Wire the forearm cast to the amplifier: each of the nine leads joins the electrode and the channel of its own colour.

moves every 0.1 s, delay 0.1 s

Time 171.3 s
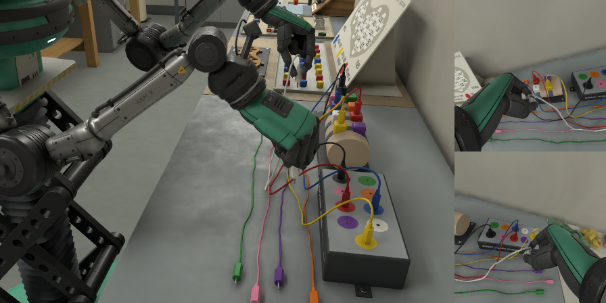C530 R527590397516596523589495455000t516537624i516559625m507545562r490543556l478542550e425589394 L539581472509596473401505484000t517462624i517441625m507455563r490457556l478458551e454584524

hold
hold
R508497497 L505498496e507494503
R518493494500500501500 L511497492e514487505
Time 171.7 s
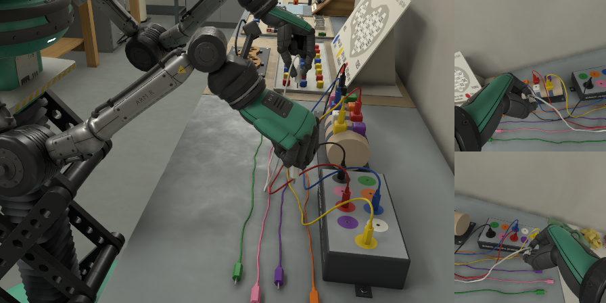C530 R527590397516596523589495455000t516537624i516559625m507545562r490543556l478542550e424589394 L539581472509596473401505484000t517462624i517441625m507455563r490457556l478458551e454584524

R528490492 L517495489501500501500e520481504
R534489491501500501500 L521496488e521478502
R537489489501500501500t501515495i502486495l500499500 L523495490501500501500e521477501
R537489489500500501500t502518493i503483493e530471494 L524496493e520477501
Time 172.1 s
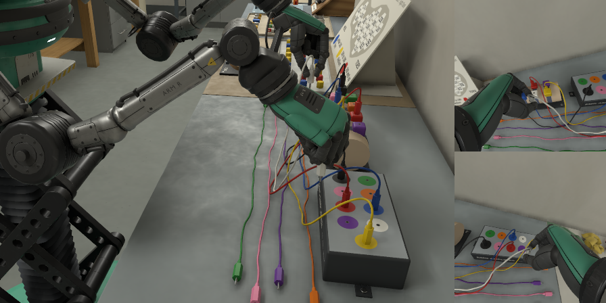C530 R539587394515596524590497456000t516537624i516559625m507545562r490543556l478542550e433583394 L546580468508596474401504484000t517462624i517441625m507455563r490457556l478458551e461577525

R535493489t502521492i504480492e526471490 L525497499e518478504
R533495489t503524490i504477490e522472493 L527499504e515479506
R531498489t503526488i504474488 L527500510e512482504
R528500490t504529486i502472485 L525502512
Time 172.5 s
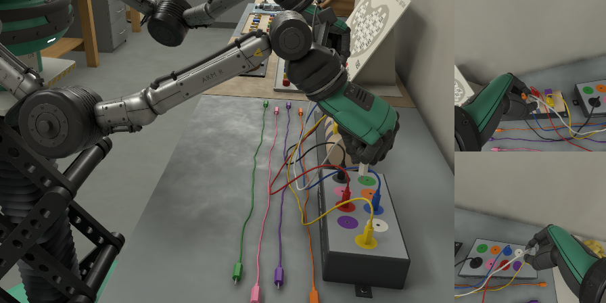C530 R553584390513596523590498456000t514538624i519558625m507545562r490543556l478542550e445571392 L556579468507597475401503484000t517462624i517441625m507455563r490457556l478458551e468568527

R520508493t506528487 L518507510t503472487i504528486
R512515497t508528487 L511512505
R504521499i505472486 L504515502
R501521499t508522491i503479491 L501516501
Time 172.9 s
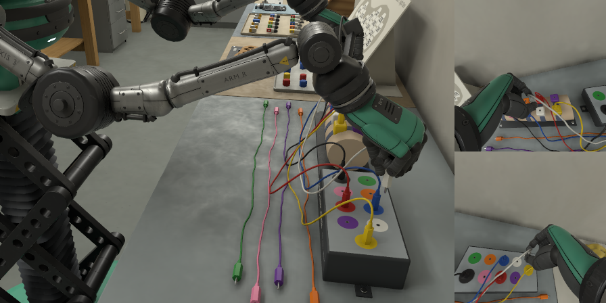C530 R561588387514596523590498456000t513538624i517558625m507545562r490543556l478542550e450564393 L563583471507597475401503484000t517462624i517441625m507455563r490457556l478458551e470565527

R499522499t506514495i501487495e496506498 L500516500
R500522500t505513496i502488496e496504494 L499516500
R500522500t503513496 L499515500
R500520500t501513495 L499513502
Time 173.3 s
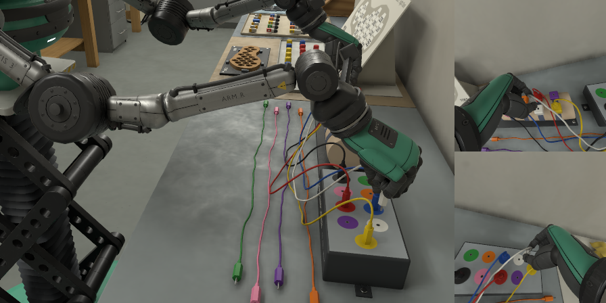C530 R561597387514596523590498456000t518537624i516559625m507545562r490543556l478542550e448566392 L563589471508597475401504484000t517462624i517441625m507455563r490457556l478458551e468567527

R499512500 L499508506
L498504509
L498501507
hold
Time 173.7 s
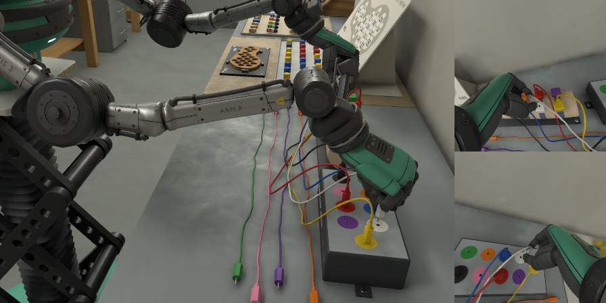C530 R561602387514596523590498456000t517537624i516559625m507545562r490543556l478542550e448567392 L563592473508597475401504484000t517462624i517441625m507455563r490457556l478458551e467570529

R500500500
Rt500512496i502486495
hold
hold
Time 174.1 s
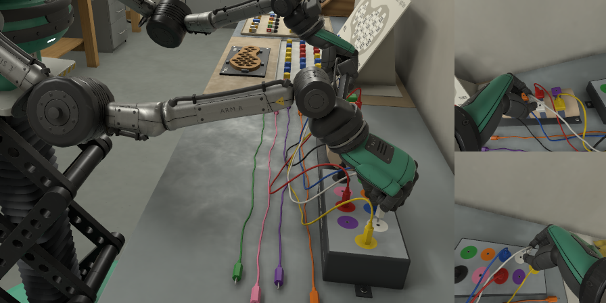C530 R561602387514596523590498456000t517537624i516559625m507545562r490543556l478542550e448567392 L562593474508597475401504484000t517462624i517441625m507455563r490457556l478458551e467570529

hold
L499499500
R500499501
hold
L500499500
R499499500
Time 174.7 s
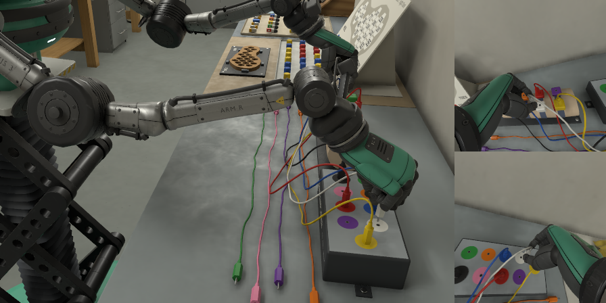C530 R561602387514596523590498456000t517537624i516559625m507545562r490543556l478542550e448567392 L562592474508597475401504484000t517462624i517441625m507455563r490457556l478458551e467570529

hold
R500501501 L500501498
R502504503t499513496 L501505495501499500500
R503507504499500500500 L502507494
R502507503 L501508496
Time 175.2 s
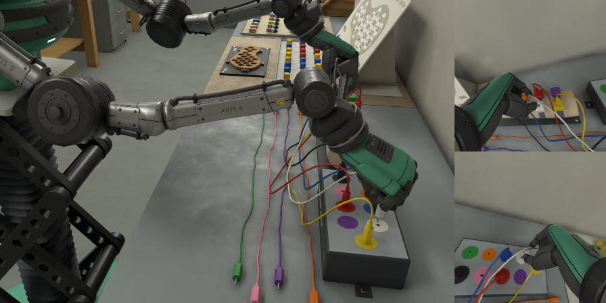C530 R561602388514596523590498456000t516537624i516559625m507545562r490543556l478542550e448567393 L563594472508597476401504483000t517462624i517441625m507455563r490457556l478458551e467570528

R500508501 L500507499t502471486i504528486
R499508500 L500508501
R500507500 L500507501
Rt503514495i503485494
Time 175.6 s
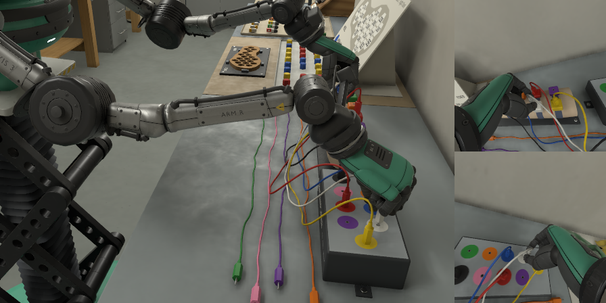C530 R561605389514596522590497456000t514537624i516559625m507545562r490543556l478542550e448568394 L563596472508597476402504483000t516462624i517441625m507455563r490457555l478459551e466570527

Rt503517494i503482493 L501505501500500501500
Rt503521492i504479491
Rt502524490i504477489
Rt503526488i505474487
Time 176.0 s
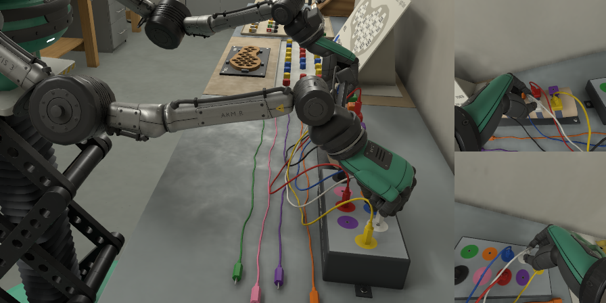C530 R561605389515596522590497456000t515537624i518558625m507545562r490543556l478542550e448568394 L563596472508597476401504483000t516462624i516441625m507455563r490457555l478459551e466570527

Rt503527487i503473486
Rt505528487i505472486
hold
L501505501
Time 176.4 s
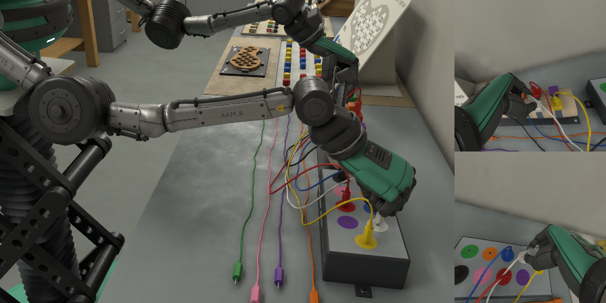C530 R561605389515596522590497456000t514537624i516558625m507545562r490543556l478542550e448568394 L563596472508597476401504483000t516462624i516441625m507455563r490457555l478459551e466570527

L500507501
L500508501
hold
hold
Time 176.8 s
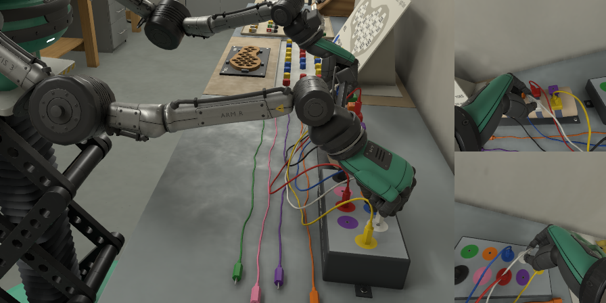C530 R561605389515596522590497456000t514537624i516558625m507545562r490543556l478542550e448568394 L563597472508597476401504483000t516462624i516441625m507455563r490457555l478459551e466571527

hold
R499508500t506533484i507469483 L501508502t504467483i506532483r500499500
R499512499t506536481i507466480 L501511502t504464480i506535480
R499516499i508465479 L500514502i507535480
R500517499t506538479 L500517503t504464480
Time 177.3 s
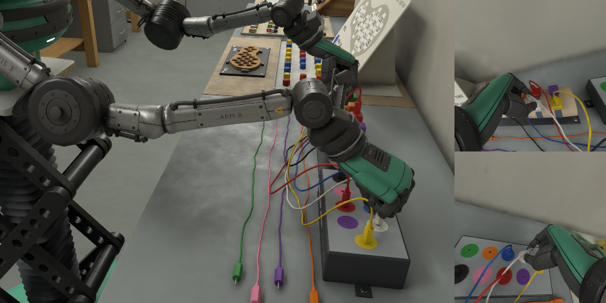C530 R561606389515596522590497456000t515537624i516558625m507545562r490543556l478542550e448568394 L563597472508597476401504483000t516461624i516441625m507455563r490457555l478458551e466571527

R499519499 L501520503
R499520499 L501521503
R500520498 L501521502
L502521502
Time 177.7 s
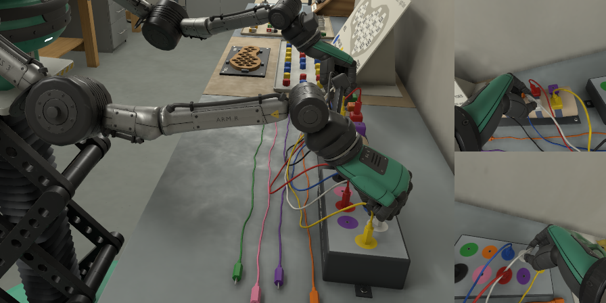C530 R561607389517596522590495456000t515538624i516558625m507545562r490543556l478542550e447568394 L562598472510596475402506484000t516461623i516441625m507455563r490457555l478458551e465571527

hold
hold
R499516498
hold
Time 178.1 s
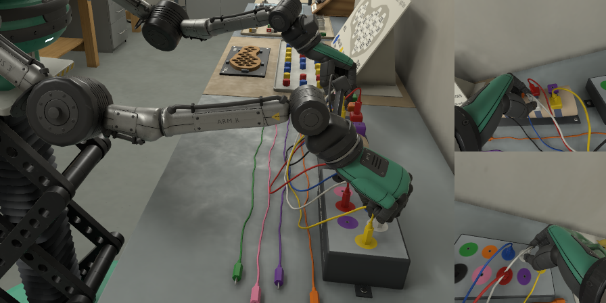C530 R561608389516596523590495456000t515538624i516558625m507545562r490543555l478542550e448569394 L562599472510596475402506484000t517461623i516441625m507455563r490457555l478458551e465572527

R500510499 L501511502
R500502499 L501502501
R500499499t504531484i506469484m500500502r500499501l501500501 L501499500t503470485i506531484m500500501r500500502l500500501
Rt502514494i503485494m499499506r500500504l501499503 Lt501487495i503516494m500502504r500503503l501501503
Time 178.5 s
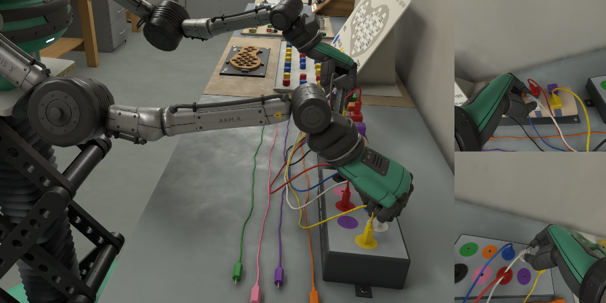C530 R561608389515596522590496456000t515538624i516558625m507545562r490543556l478542550e448569394 L562599472509597476401505484000t517461623i516441625m507455563r490457555l478458551e466571527

Rt501496500i500501500m500497508r500499506l501498507 Lt499505500i500499500m500502507r500502506l501502507
Rt500492501i499506501m500499506r500498506l500498505 Lt499509501i499495501m499501506r500502509l500502504
Rt500491501i498506500r500498505l500499503 Lt498510500i498495500m499500504r500500508l500501503
Rm500500502r499499504l500500502 Lt499507501i499496500m500500502r500500506l500500502
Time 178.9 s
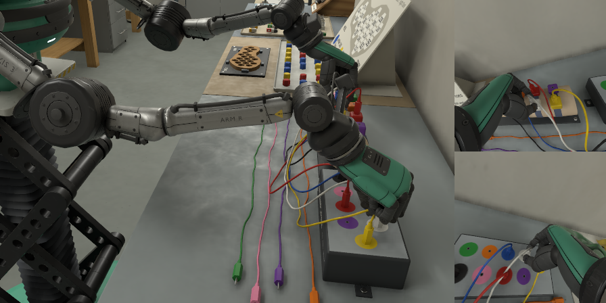C530 R561608389514596522590497456002t515535624i516561625m507542569r490542561l478540556e448569394 L562598471508597476401504483002t516465624i516439625m507457569r490460561l478460556e466571527

Rt500498500i499501500m500500502r499499505 Lt500502500i500499500m500500502r500500505
R500500500m499500502r500500505 Lm500500502r500500503
R500495499500500501500i500499500m499500502r500500506l501500502 L500494501m500500502l501500502
R500487499499500501500r500500504 L500484501501500500500m500500502
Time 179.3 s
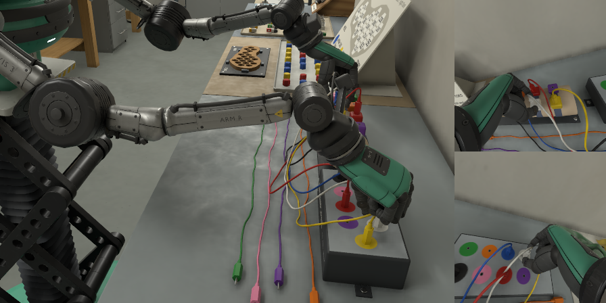C530 R561608389514597522590497456009t515529624i515565626m506543572r490540567l478539558e447569394 L562598472508597476401504483010t515471624i515435626m506457572r490460568l478461558e466571527

R500477498498499501500m500501502 L501472502502501500500
R500470498497499501500t500499500i500501500 L500464503503502500500t500501500i500499500m500499502r500500499
R497465497496499501500r500500499 L498457506504502501500r500500498e512481503
R492463497494498502500r500500498 L496454510506502501500
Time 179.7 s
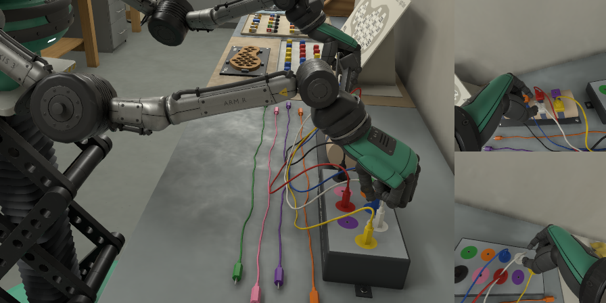C530 R561598387512597519590497456010t515529624i515565625m506543574r490540570l479539560e449566393 L563587473507597479401504485010t515471624i516435626m506457574r490460568l479461559e468568527

R481472496491497503500 L489466523510503500500r500500498
R469486496488495505500r500500498 L481486536513504500500
R460500497486495506500r500500498 L475503547516505501500
R457503498485495506500 L474508549516505501500
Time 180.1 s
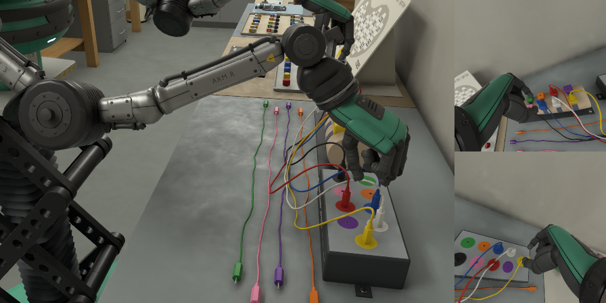C530 R552589385507600506592496461011t515529624i515565625m506544574r490540568l479539560e446568389 L557576484507600493401506489011t515471624i516434626m507456574r490460566l479461559e470564533

R456505498485495506500 L473509549516505501500
R457506497485494506500e472514479 L473509548516505502500
R458507497485494506500 L473509549517505502500
R459507497484494506500 L474511549517505502500e479498542
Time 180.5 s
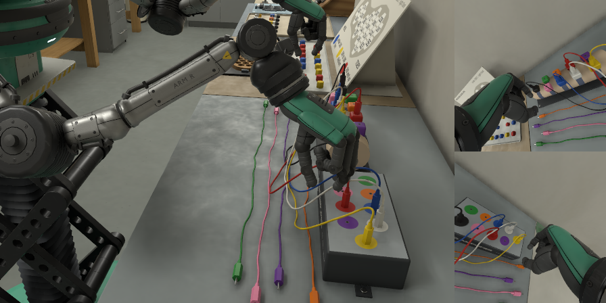C530 R534591384501599485595495469011t515529624i515565625m506544574r490540567l479539559e435575382 L547580504505599515400506497011t515471624i516434626m507456574r490460566l479461559e464567548

R460509498484494507500 L475514547517506501500
R462512498483494507500 L475518545518506501500
R464518498485495506500 L477527541517505501500
R465524498487496505500 L481534536514504501500
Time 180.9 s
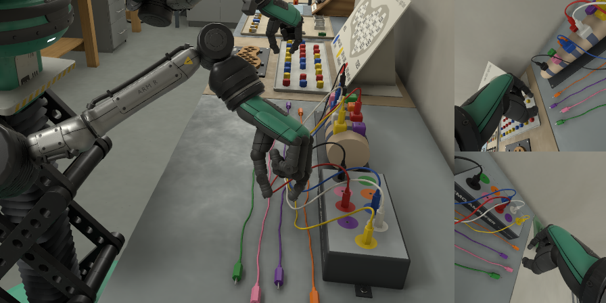C530 R520593382496594466597496476011t515529624i515565625m506544574r490540567l479539559e425578375 L538584521506594534400505506011t515471624i516434626m507456574r490460566l479461559e455567565

R471530497489497505500 L485543528511503501500
R479534498491497504500 L489549520510503501500
R487534499492497503500 L493550513508502501500
R491532500493498503500 L495545509507502501500
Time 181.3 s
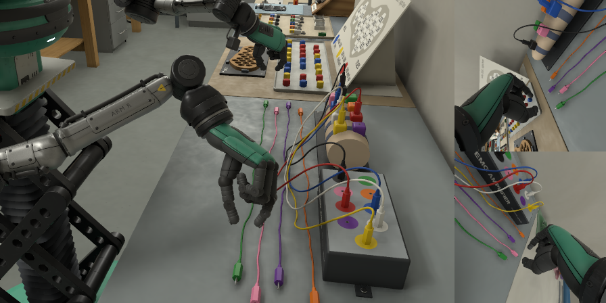C530 R508606381492586450598498482011t515529624i515565625m506544574r490540567l479539559e414581371 L531603535508586551401502512011t515471624i516434626m507456574r490460566l479461559e444567574

R494526500495498502500 L496536506505501500500
R496520500496499502500 L497529505504501500500
R497512500 L499517503503501500500
L499508501
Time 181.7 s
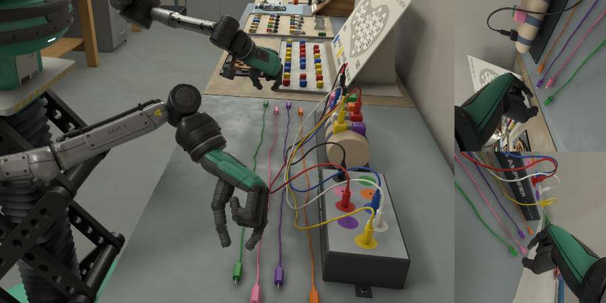C530 R506616380491582444599500484011t515529624i515565625m506544574r490540567l479539559e411582372 L529616538508582557401500514011t515471624i516434626m507456574r490460566l479461559e441570574

R500501500
hold
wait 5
R500508499500499500500 L500508500499502500500
R501516499499498500500 L500516501499503500500e498499503
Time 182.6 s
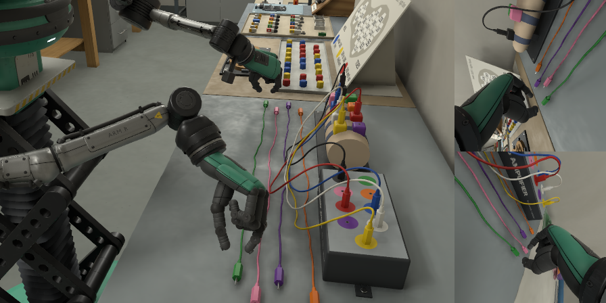C530 R506616380491582444599500484011t515529624i515565625m506544574r490540567l479539559e411583372 L529617538508582557401500514011t515471624i516434626m507456574r490460566l479461559e441571573

R500520500 L500520501
R501517501 L500517500500501500500
R500514500 L500513499
R500511500 L500510500
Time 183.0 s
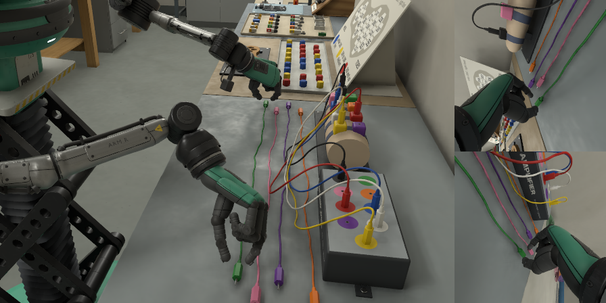C530 R506623380492582443599500486011t515529624i515565625m506544574r490540567l479539559e410584373 L530624538510582556401500517011t515471624i516434626m507456574r490460566l479461559e440571573

R499508500 L500507500
R500505501 L499506500
R500503500
L500502500
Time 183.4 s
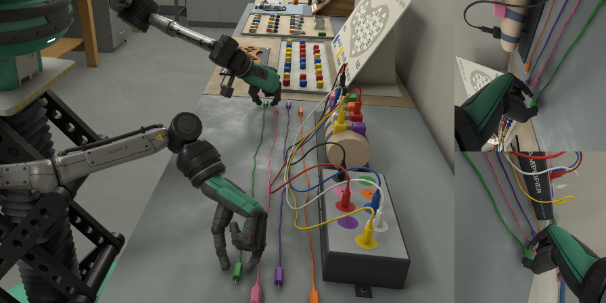C530 R506626380492582443599500486011t515529624i515565625m506544574r490540567l479539559e409585373 L530627538510582556402500517011t515471624i516434626m507456574r490460566l479461559e440573573

L500501500
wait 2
Rt500505500i500495500 Lt500496500i500506500
hold
Lt500496500i500506500
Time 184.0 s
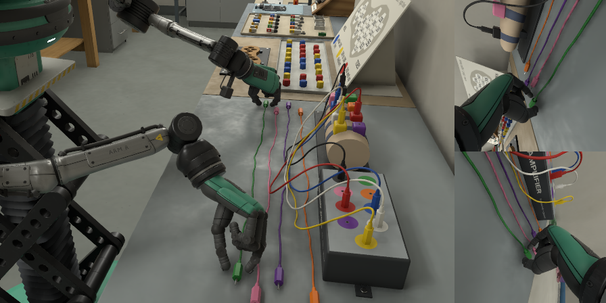C530 R506627380492582443599500486010t515529624i515565625m506544574r490540567l479539559e409585374 L529628538510582556402500517011t515471624i515435626m507456575r490460566l479461559e440573573

Rt500504500i501494500 Lt500496500i501507499
Rt500504500i501493500 Li501508499
Rt500504500 Lt500496500
Rt500504500i501491499 Lt500499500i500503499
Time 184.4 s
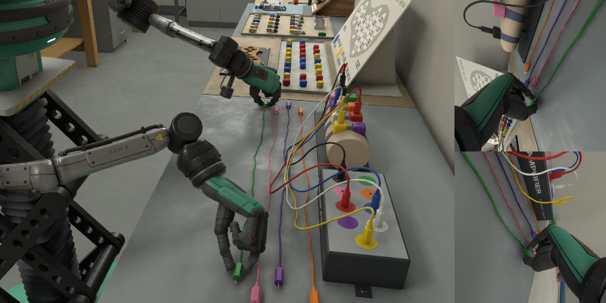C530 R506626380492582443599500486003t515535624i515561626m506544574r490540567l479539559e409585374 L530627538510582556402500517003t515466624i516441626m507456575r490460566l479461559e440573573

Rt500502499i501493498 Lt501495499i501506498m500500499r500500499l500500499
Rt501507497i502489496m500500498r500501498l500500499 Lt501491497i502510496m500500497r500500497l500500497
Rt502511496i503486495m500500497r500500497l500500497 Lt501489496i502512495
R495501500t501512496i502487495m500500497 L496501501t501494498i501507498m500500497r500500497
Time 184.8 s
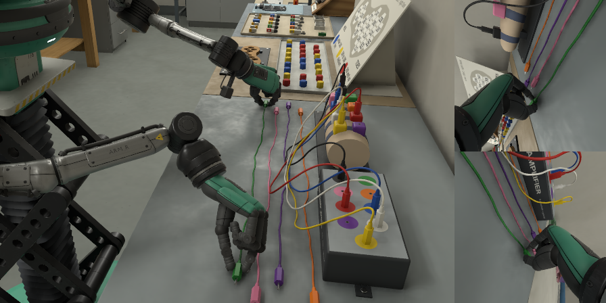C530 R506626380492582443599500486001t515535624i516558626m506544574r490540566l479539559e409585374 L530627538510582556402500517001t515465624i516442626m507456574r490460565l479461558e440573573

R488500502t501507498i501492497m500500497r500500497 L489499501m500500497r500500497l500500498
R479499504501499500500m500500497r500500497l501501498e485496490 L480498502m500500497l500499498
R472499505m500500497r500500497l501501498 L472499503500501500500m500500497r500499498
R465499506500499500500m500500497r500501497l500501498 L464499504m500500497r500499498l500499498
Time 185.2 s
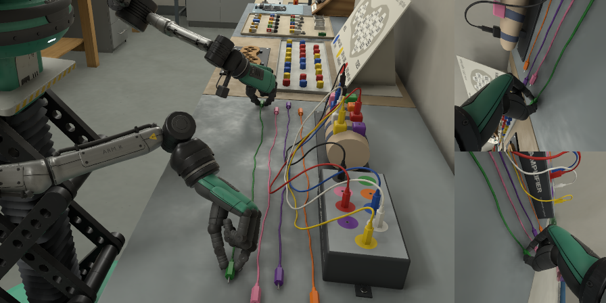C530 R504626381492582443599500486000t515536624i516558626m506544570r490540563l479539557e406584372 L527627538510582556402500517001t515465624i516442626m507456570r490460562l479460556e437572575

R459500508499499500500 L457500504500501500500t501497499i501504499
R454500509500498500500 L453499505t501495498i501505498m500500498r500499498
R451500509500498501500 L451500505500501500500i501506498
R451500509500498501500 L451500505t500493498i501507498r500499499
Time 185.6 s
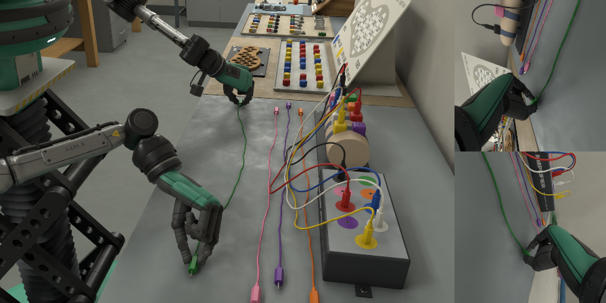C530 R487626384494582443599499489000t515536624i516557625m506544567r490541560l478541554e394582366 L509627540511582556402500519001t516465624i516443626m507456567r490459559l478459554e429566583

R454500509e473483485 L453500505e487475517
R460500508500499500500 L459500504501500501500
R467500506500499501500 L466500504
R474501505500499501500 L474501503m500500501r500500501
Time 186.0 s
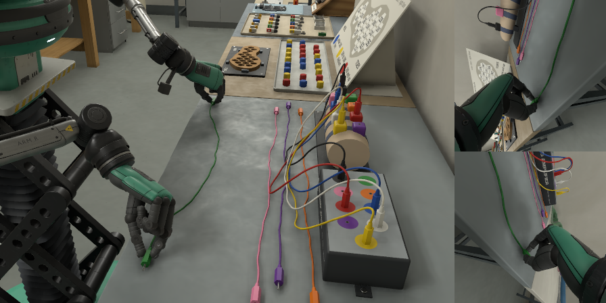C530 R468626388496582443600499491000t515536624i516557625m506544567r490541560l478541554e383575360 L491627541512582556402501520000t515464624i516444625m507456566r490458559l478459553e423557590

R481502503 L481502502500500500500
R488502502t501504499i501497499 L488502501t500497499i500503499
Rt500499500i500499500 Lt500501500i500501500m500500499r500500499
Ri500501500 Li500499500m500500499r500500499
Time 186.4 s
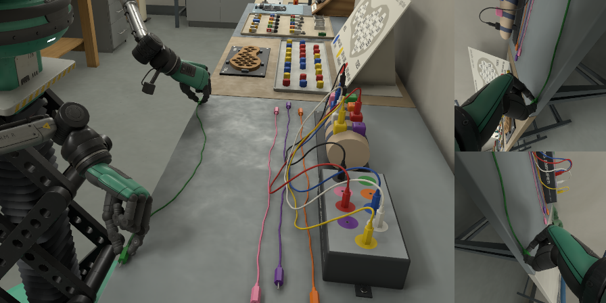C530 R460626389496582443600499492000t515536624i516557625m506544567r490541560l478541554e378571358 L483627542512582556402501520000t515464623i516444626m507456567r490458559l478459553e421552592

Rt500498500i500501500 Lt500502500
Rt500497500i500502499 Lt501503500i500498499
R500501500500499500500t500497500i499502500 Lt501504500i500498499
Rt500495500i499505499m500500502r500500502l500500502 Lt501504500i500496499
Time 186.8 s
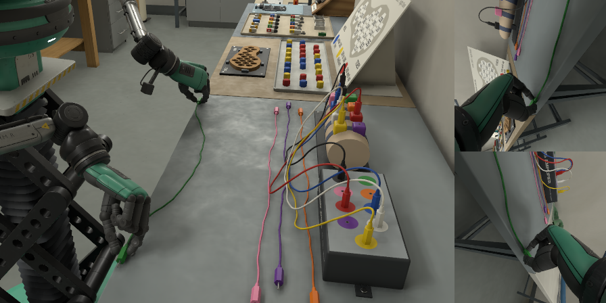C530 R460626389496582443600500492003t515534624i516559626m506544567r490541560l478541554e378571358 L482627542512582556402501520003t515466623i516441626m507456566r490458559l478459553e421552593

Ri499506500m500500505r500500503 Lt500502500i500496500
Ri499506500r500500503 Li500496500m500500502r500500501l500500501
Ri500502500m500499504r500500502l500500502 Lt500500501i499498501m500501505r500500502l500500502
R500501500497502498500m500500502r500500502 L500500500502499497500t500501501l500500503
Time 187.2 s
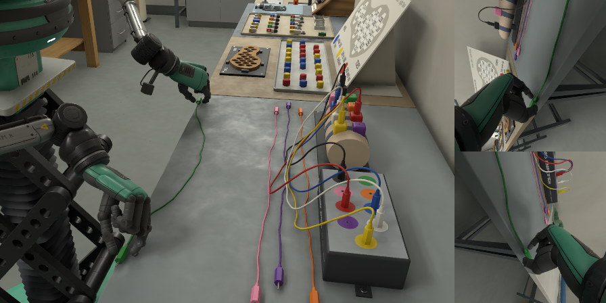C530 R460626389496582443600500493010t515529624i515565625m506544571r490541562l478541556e378571358 L482627542512582556402500520008t515469623i516437625m507456566r490458559l478459553e421552593

R499501501492503493500i500499500m500500502r500500502 L499501499505498491500m499500505r500500502l500500502
R498502502489504489500r500500502l500500501 L498502499507496486500m499500502r500500502l500500502
R498502502488505487500 L497503499509495484500m500500502
R498502502487505487500 L498503499509494484500m500500502r500500502l500500502
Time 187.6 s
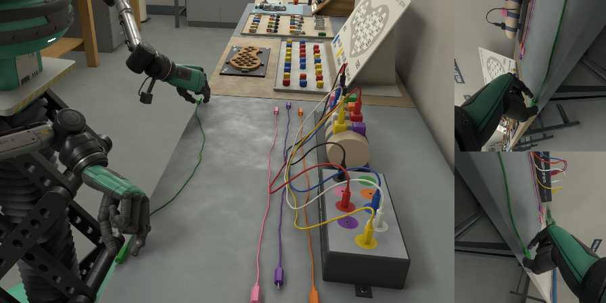C530 R459627389502576435599489489010t515529624i515565625m506544574r490541565l478541558e377574361 L482628542520576562402512517009t515470624i515436626m506457572r490459562l478459557e419558591

R499502502487505487500l501499501 L498503499509495484500r500500502
R499503501487505487500 L499502499508495484500
R499503501487505487500 L498503499508495484500r500500502l501501501
R499503502487505487500 L499503499509495484500r500501502l501502502
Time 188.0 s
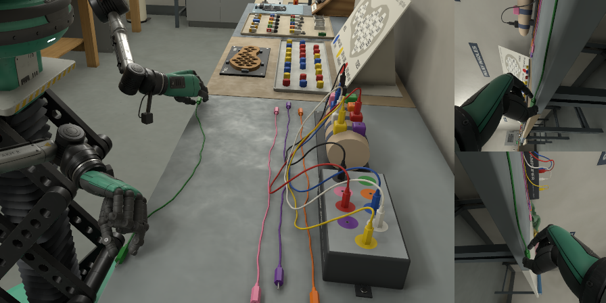C530 R459627389508564424595471486010t515529624i515565625m506544574r490541565l478540559e376581368 L482628542530564570405530513009t515470624i515436626m506457574r490459564l478459558e416569585

R499502502488505487500l500499501 L499503499509495484500
R499502501490504490500 L499502499507496488500
hold
R500500500498501498500 L500500499501499498500
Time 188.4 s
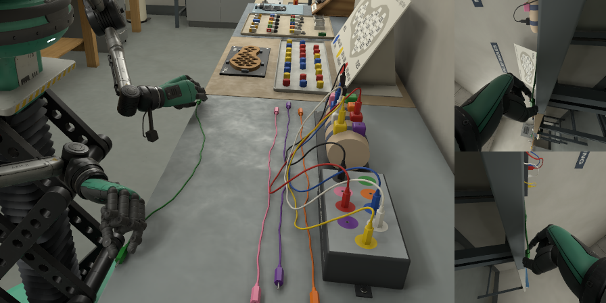C530 R459628389512548413587452486010t515529624i515565625m506544574r490541566l478539560e377587374 L482628542537548579413548511009t515470624i515436626m506457574r490460566l479461560e415577578

hold
hold
R501501501496503501500 L501500499504497500500
R501502502492505502500e500512519 L501501499509493500500e495517483
